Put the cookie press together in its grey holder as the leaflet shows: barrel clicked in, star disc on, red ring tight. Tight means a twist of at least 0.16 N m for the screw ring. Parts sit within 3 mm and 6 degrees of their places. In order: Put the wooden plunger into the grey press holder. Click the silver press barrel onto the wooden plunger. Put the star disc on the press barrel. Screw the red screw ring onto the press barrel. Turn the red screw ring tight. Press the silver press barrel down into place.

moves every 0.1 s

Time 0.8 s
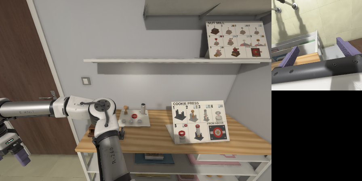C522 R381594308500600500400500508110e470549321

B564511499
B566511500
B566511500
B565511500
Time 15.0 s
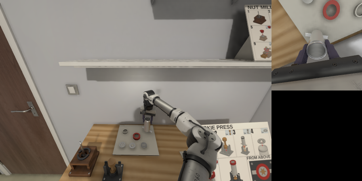C522 R522621393500600500403499525047e563573313

R472476464500490500500
R470481461499490500500
R469484460499490500500
R468485459499491500500
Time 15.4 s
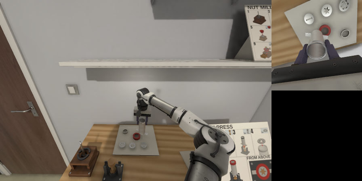C522 R509613378500600501401500510047e566568308

R469485459500491500500
R469485459500490500500
R468485459499490500500
R468486459499491500500
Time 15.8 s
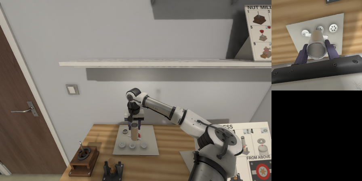C522 R496606360500600501400500496047e567564306

R467486459499491501500
R467485459499491501500
R467486459499490500500
R468487459500490500500
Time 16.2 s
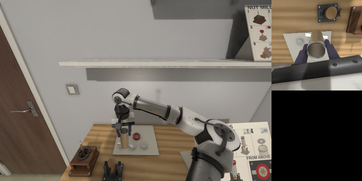C522 R482601343500600500402500483047e564560308

R468491459500490500500
R471496462499490501500
R478505472499491501500
R486511483500493500500
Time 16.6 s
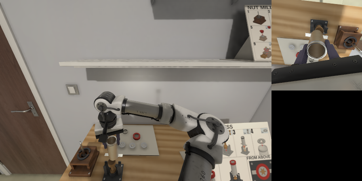C522 R471599328500600500405500469047e559558312

R494509493500496500500
R498503498
hold
hold
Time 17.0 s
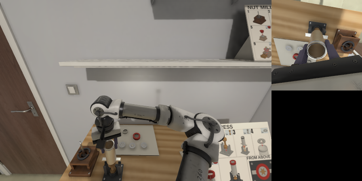C522 R469602326500600500406500465047e558559313

R499508500
R499517500500501500500e500504501
R500521500e502505500
R501521501
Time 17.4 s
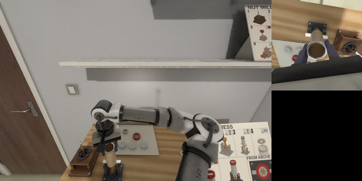C522 R469607326500600500406500466047e558560313

R500519500
R500516500
R500515500
R500515500
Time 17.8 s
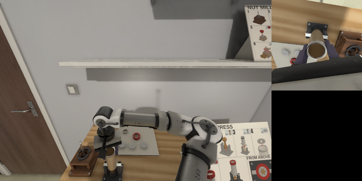C522 R469614326500600500406500466047e559563314

R500515500
hold
R500512499
hold
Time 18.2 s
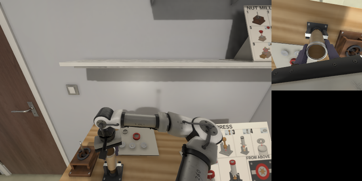C522 R469615326499600501406500467047e559564314

hold
R500509499
R500506500
R500503500
R500500500
R500498500
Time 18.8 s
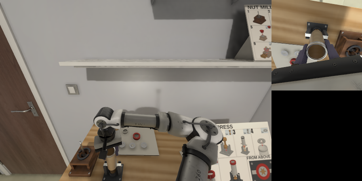C522 R469615326499600501406500467047e559564314

R500497500
hold
hold
R500498500
R500500500499499499518
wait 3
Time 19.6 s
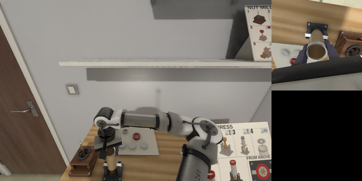C522 R469615326499600501406500467051e559564314

hold
hold
hold
R500500499500500500500
hold
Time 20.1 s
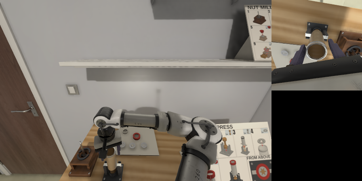C522 R469615326500600500406500466065e559564314

hold
hold
R500489500
R501475501500501500497
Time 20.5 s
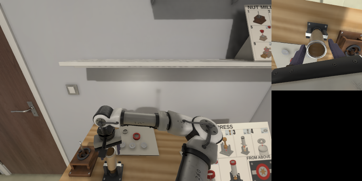C522 R469611326500600500406500466065e559563314

R503463505500502500500
R508459512500504500500
R517469525500506500500
R526484538500507500500
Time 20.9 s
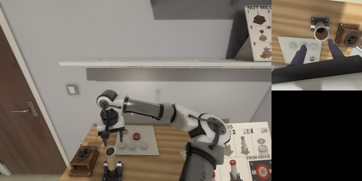C522 R474597334500600501404500473062e560557311

R531496545499507500500
R532500546499507500500
R531503546500507499500e506495492
R530509544501507499500e504488491
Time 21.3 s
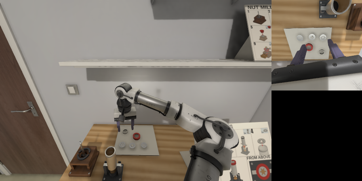C522 R487597353500600499402500483062e563559308

R524524535501507499500e505500495
R517541525501508500500e506516500
R509552514501508500500
R503554506501507500500
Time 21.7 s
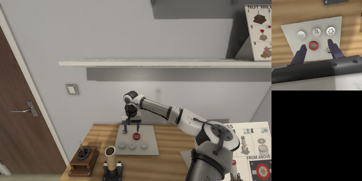C522 R494615362500600500400500494062e565563307

R500554501500506500500
R500551500500506500500
R500541499501505500500
R500529499501503500500
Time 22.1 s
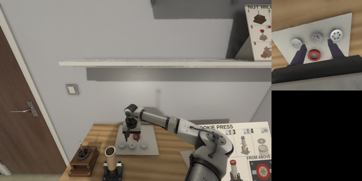C522 R494634362500600500400500502062e567572309

R500515500
hold
hold
hold
R500509500
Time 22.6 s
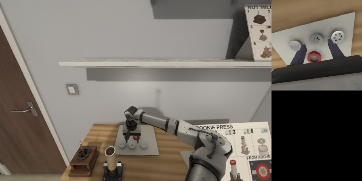C522 R494636362500600500400500502062e567574309

R500518500500501500460
R500521500500501500460
R501517500500500500460
R501510499
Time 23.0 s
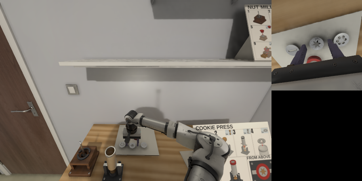C522 R494643362500600500400500503062e567578309

R500503500500500500460
R500500500500500500460
R500500500500500500490
R500500500500500500490
R500500500500500500490
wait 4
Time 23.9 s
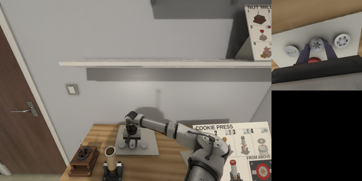C522 R494645362500600500400500503040e567578309

R500490500
R500478500
R499465498
R497457494
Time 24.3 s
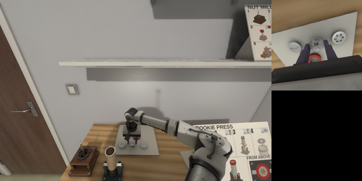C522 R494636362500600500400500503040e567574309

R492454489
R488456483
R483461475
R479466470
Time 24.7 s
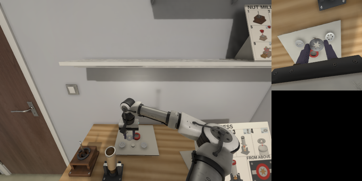C522 R489618355500600500400500503040e566564307

R477469467
R476470466
R476471465
R477472465
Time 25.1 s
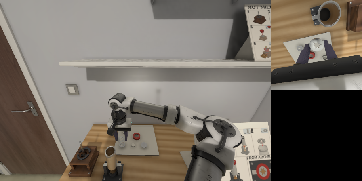C522 R479605340500600500400500503040e563556307

R477475466
R478481468
R483495476
R490508486
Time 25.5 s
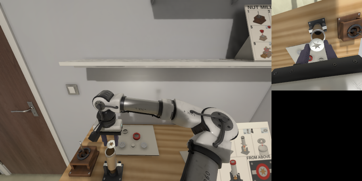C522 R470597327500600500400500503040e558549308

R496509494
hold
hold
hold
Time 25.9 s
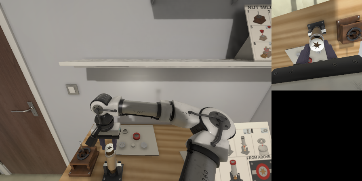C522 R469600326500600500400500503040e558550309

R500507501
R500514500
R500514500
R500510500
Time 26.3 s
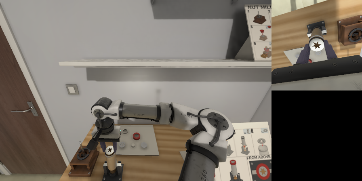C522 R469604326500600500400500503040e558551309

R500505500
hold
hold
R500501500500500500513
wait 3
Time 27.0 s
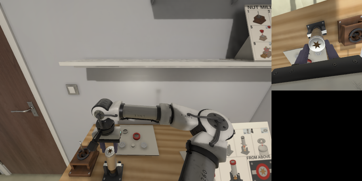C522 R469605326500600500400500503053e558552310

hold
hold
hold
hold
R502490503500500500510
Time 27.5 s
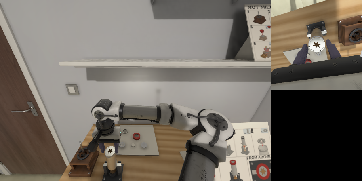C522 R469605326500600500400500503053e558552310

R505483509500500500517
R513491523
R521506536e509508496
R525517543
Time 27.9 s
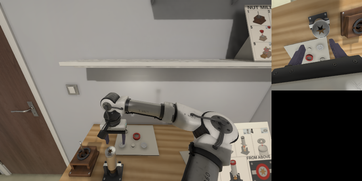C522 R476604337500600500400500503070e561554308

R524522543
R524525542
R524526543
R525526543
